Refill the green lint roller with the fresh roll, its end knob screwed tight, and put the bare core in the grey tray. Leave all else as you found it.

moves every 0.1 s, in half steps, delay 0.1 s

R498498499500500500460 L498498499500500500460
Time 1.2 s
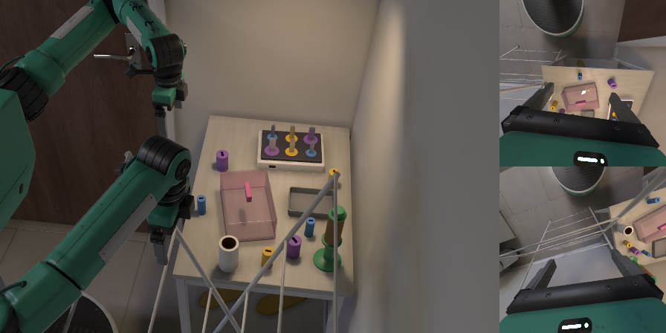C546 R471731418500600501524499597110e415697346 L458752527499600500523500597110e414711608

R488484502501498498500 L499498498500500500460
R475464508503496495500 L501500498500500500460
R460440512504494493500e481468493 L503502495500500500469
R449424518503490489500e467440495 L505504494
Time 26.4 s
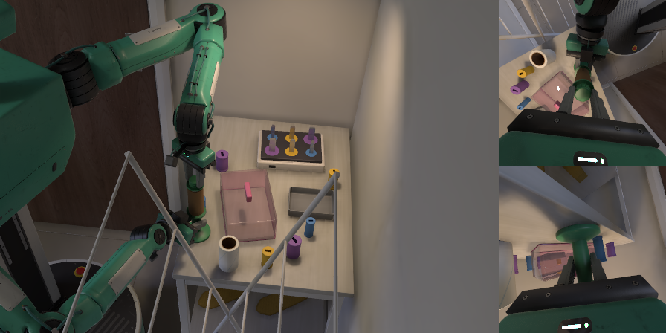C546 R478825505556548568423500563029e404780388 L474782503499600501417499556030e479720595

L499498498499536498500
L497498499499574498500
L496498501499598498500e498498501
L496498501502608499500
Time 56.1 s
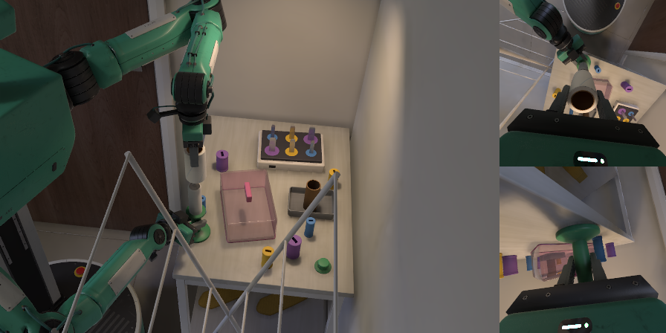C546 R478825505555548568423500563029e404780388 L474764503500600500492500600051e477715596

L496558501
L496548498
L496538498
L497520499e501500494
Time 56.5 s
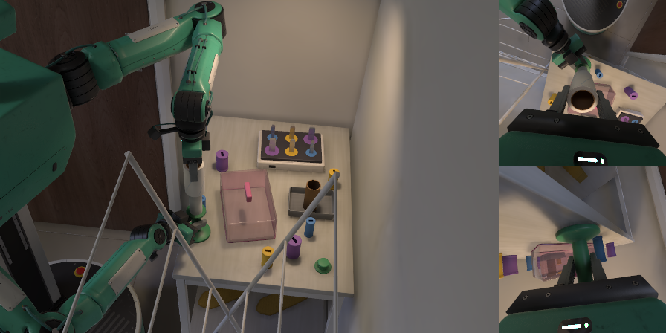C546 R478825505556548568423500563029e404780388 L473776503500600500492500600051e478720596

L497504499
hold
hold
L497524499
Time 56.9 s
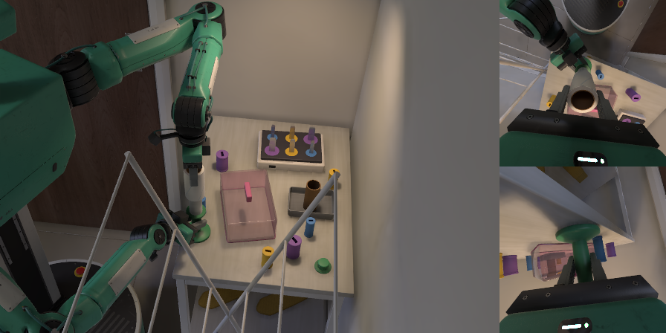C546 R478825505556548568423500563029e404780388 L473778503500600500493500600051e478719596

L497550499
L497562499
L497560499
L497546499
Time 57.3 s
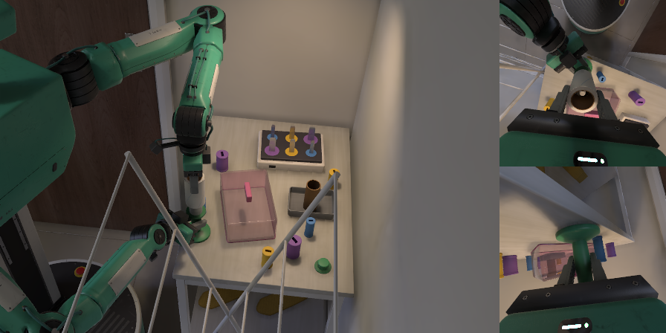C546 R478825505555548568423500563029e404780388 L473789503500600500493500600051e479724596

L497530499
L497512499
L497502499
hold
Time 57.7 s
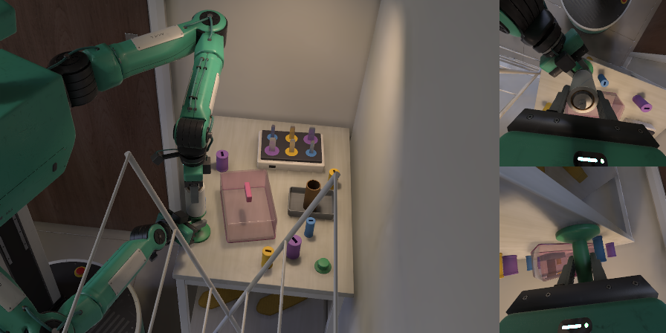C546 R478825505556548568423500563029e404780388 L473795503500600500493500600051e479725595

hold
L497500499502500499511
hold
L497498499500500500500
hold
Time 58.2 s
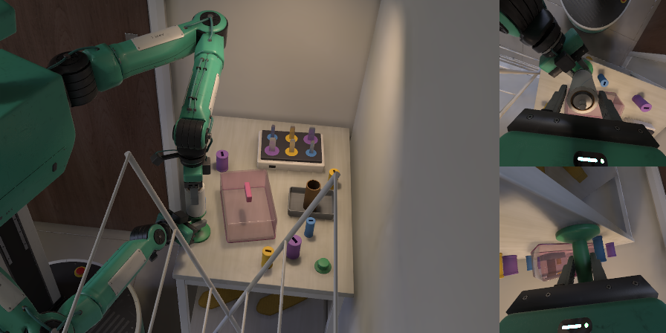C546 R478825505556548568423500563029e404780388 L473795503500600500493500600062e479725595

L497484499
L497460499
L499438498500500500494e497476499
L503428498e497470499
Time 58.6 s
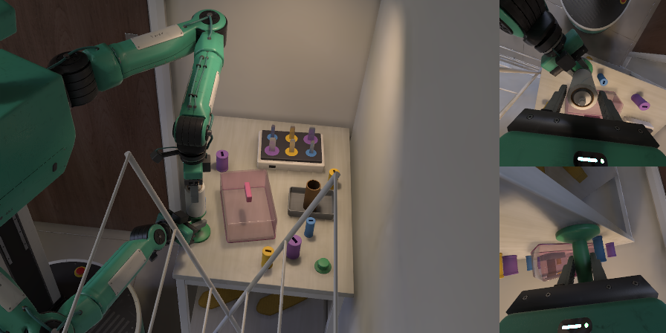C546 R478825505556548568423500563029e404780387 L473789503500600500493500600061e479722596

L525434490
L557454481
L583478473
L594496467
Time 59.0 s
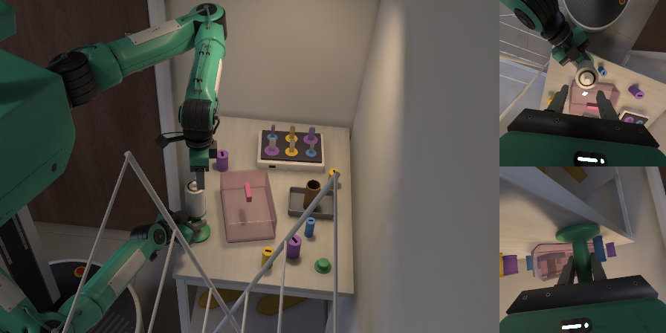C546 R478825505556548568423500563029e404780387 L482778500500600500493500600056e480719592

L594508467
L593516470e525500454
L595522469e525500452
L593528470e524506450
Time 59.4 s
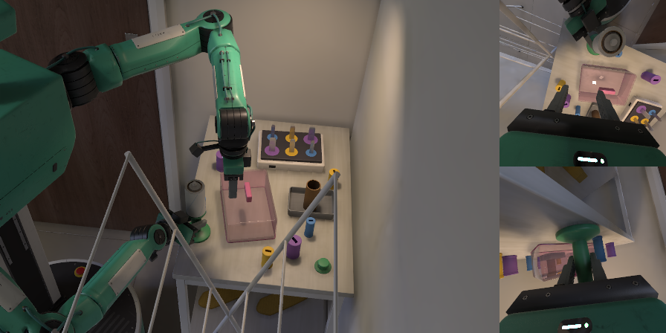C546 R478825505556548568423500563029e404780388 L504780493499600500493500600056e485719583

L592532469e523512448
L591534470e524518443
L589538471e523516438
L587542472
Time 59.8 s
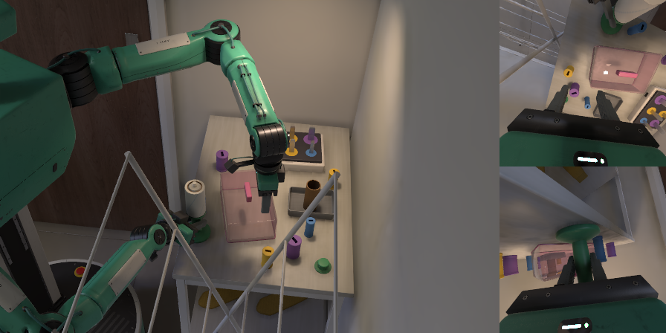C546 R478825505556548568423500563029e404780388 L524787487499600500493500600056e490721571

L587548472
L583550473
L580556475
L577562474
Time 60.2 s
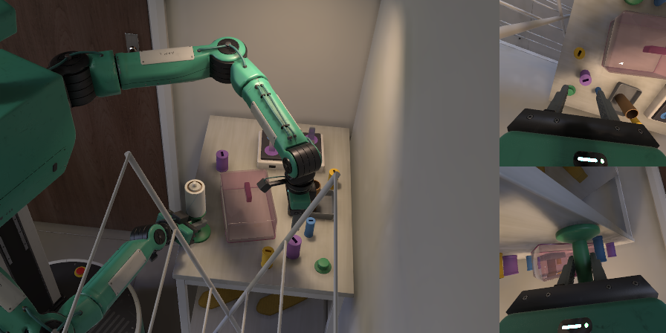C546 R478825505556548568423500563029e404780388 L544798481499600500493500600056e494728556

L571570476e508540412
L563576479
L551582482
L534588489
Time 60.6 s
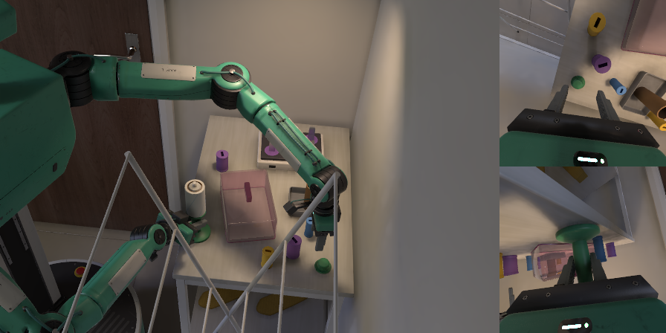C546 R478825505556548568423500563029e404780388 L559814476499600500493500600056e495738539

L518578495
L503558498
L497534499
L497512502
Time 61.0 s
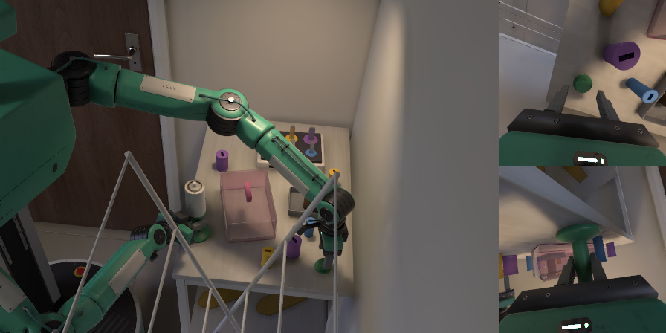C546 R478825505556548568423500563029e404780388 L563829474499600500493500600056e493746531

hold
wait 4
L496496501
hold
hold
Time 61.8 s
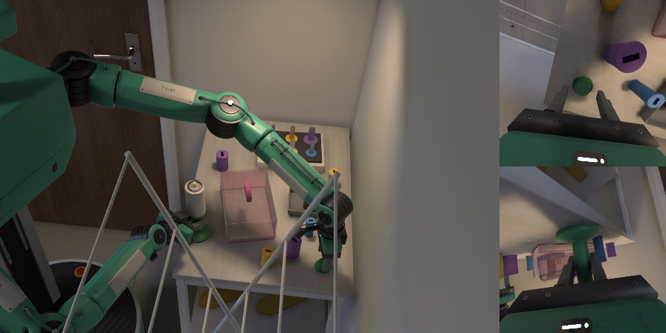C546 R478825505556548568423500563029e404780388 L563830474500600500493500600056e493746531

L497510499
L498522501
L497522499
L497514499
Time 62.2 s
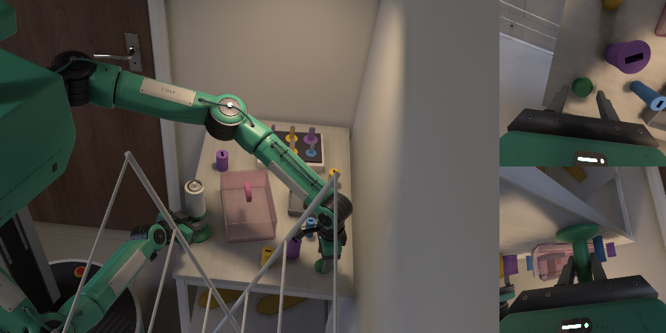C546 R478825505556548568423500563029e404780388 L563833475500600500493500600056e493749529

L496506501
L496500501
hold
L496496501500500500460
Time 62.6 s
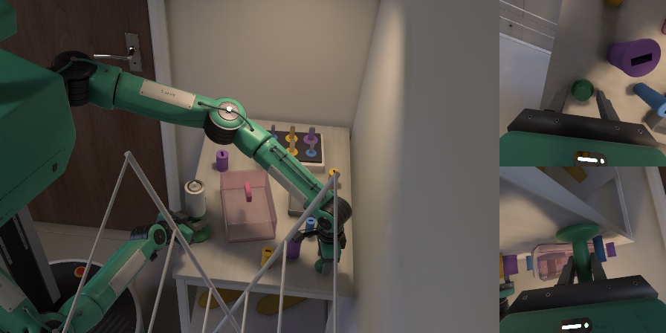C546 R478825505556548568423500563029e404780388 L563835474500600500493500600056e492750529

L496496501500500500460
L496496501500500500460
L496496501500500500490
L497496499500500500490
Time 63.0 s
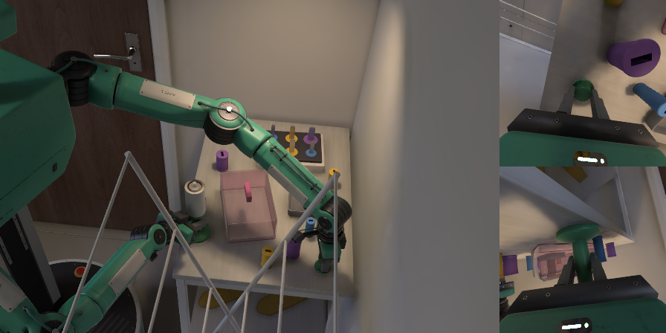C546 R478825505556548568423500563029e404780388 L563835475500600500493500600030e492750529

L497496499502500499490
hold
L494496499499500498500
hold
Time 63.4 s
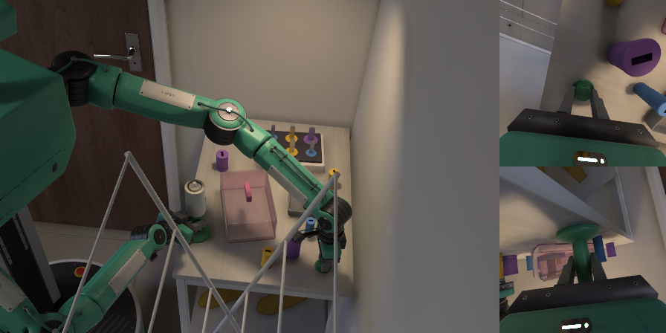C546 R478825505556548568423500563029e404780388 L563835474500600501493499600030e492750529

hold
hold
L496470501500498500500e505482497
L492440503500494500500
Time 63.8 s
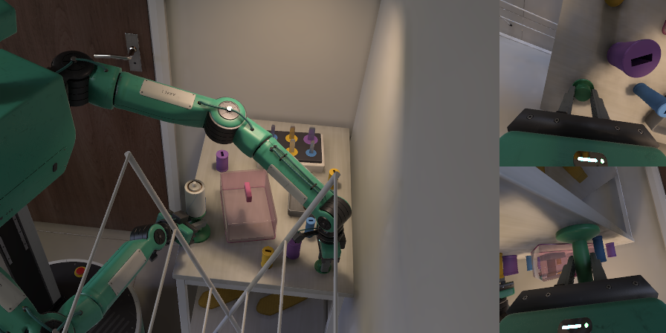C546 R478825505556548568423500563029e404780388 L563834474500600500492500600030e493748530

L483412507500488500500
L465402509500482500500
L451400514500478500500
L439408517499476503500e502446567
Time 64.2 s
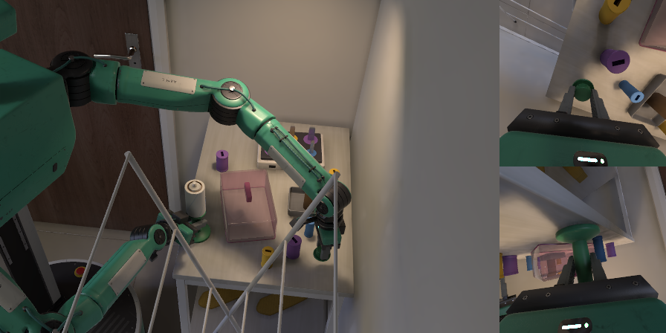C546 R478825505556548568423500563029e404780388 L559816476501600500482500598030e495736544

L431414520499474503500e497450567
L424420523501474502500e494458569
L415428524501472502500e489464566
L413432525500472500500e485466566
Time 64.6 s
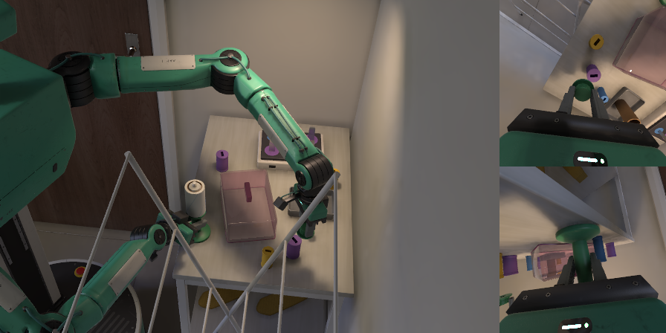C546 R478825505555548568423500563029e404780388 L544798481501600500463500593030e493725561

L411440526500472500500e482472563
L407442527499470503500e482476556
L407444527499470503500
L405450528501470502500
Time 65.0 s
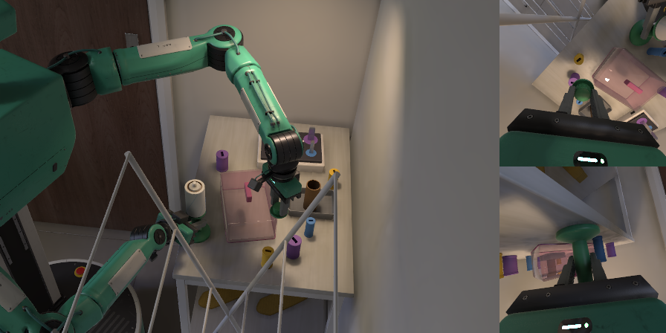C546 R478825505556548568423500563029e404780388 L525785487501600500444501583030e489719575

L401454529501470502500
L399458530501470502500
L398462531499472503500e477488545
L397466529499474503500e477484540
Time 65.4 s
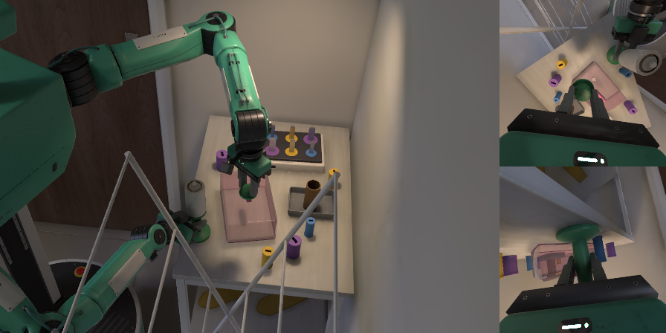C546 R478825505556548568423500563029e404780388 L504776494501600500427500568030e483717587

L397474529501474502500
L398484528501476502500
L405500528500480500500
L419516523500484500500
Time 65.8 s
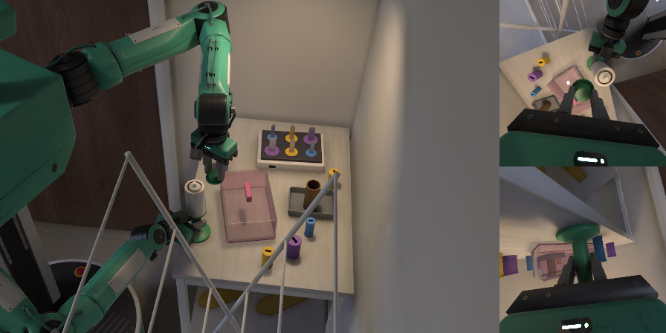C546 R478825505556548568423500563029e404780388 L482771501501600500416500554030e479716594

L447528514501488502500
L479530505
L494520499
hold
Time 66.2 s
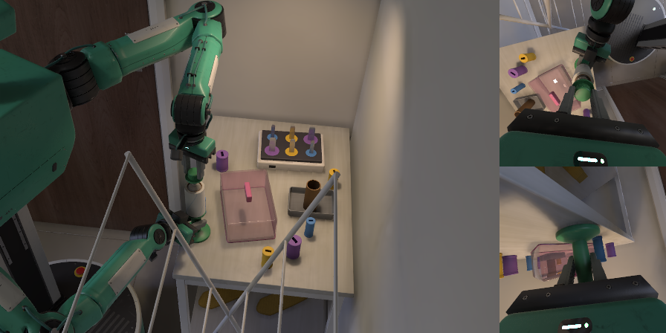C546 R478825505555548568423500563029e404780387 L473777504500600501412500548030e478718596

hold
hold
L496508498
L496516498
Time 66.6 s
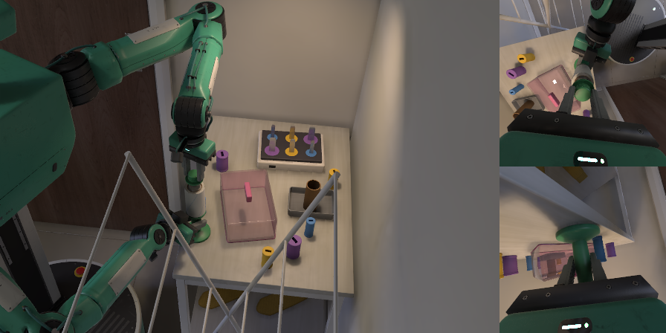C546 R478825505556548568423500563029e404780387 L473778503500600501412500548030e478719596

L496518498
L497512499
L497506499
hold
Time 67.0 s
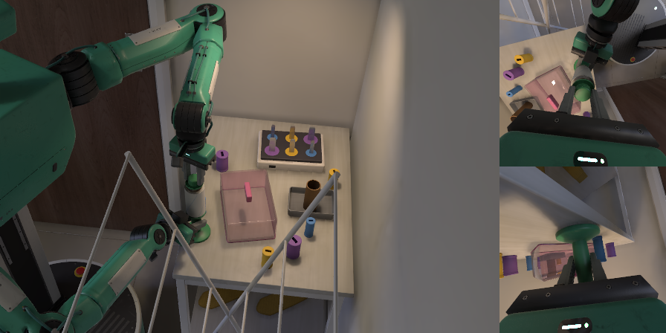C546 R478825505555548568423500563029e404780387 L473782503500600501412500548030e478720596

hold
L497500499500522500500e501494497
L497500499500548500500
L497500499500574500500
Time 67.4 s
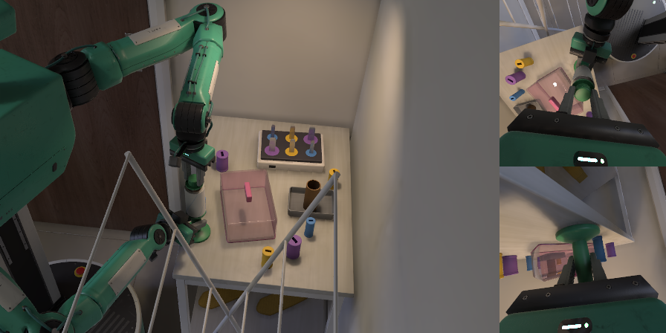C546 R478825505556548568423500563029e404780388 L473782503500600501422500562030e478719595

L497500499500594500500
L497500499500604500500e500500500
L497500499500606500500
L497500499500606500500
